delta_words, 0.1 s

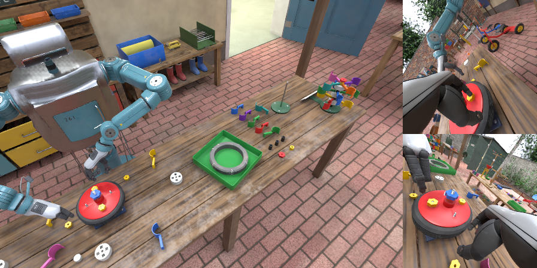R -583 836 379, 9 97 23, 94 -1 -33, 26, tips 15 19 124, 15 75 125, 6 44 74. L -487 814 542, 3 99 -16, 70 9 71, 26, tips 15 -18 124, 15 -75 125, 6 -44 74. Base. Camera 946, -3 72 69, 100 4 0

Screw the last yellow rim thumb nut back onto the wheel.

R left 31 down 22 near 7 tipaway 3 cw 4 tipright 1 close 1t500500500i500500500m500499500 L right 12 down 6 away 12 tipaway 3 ccw 8 tipleft 4 close 1t500500500i500500500m500500500 B500500500
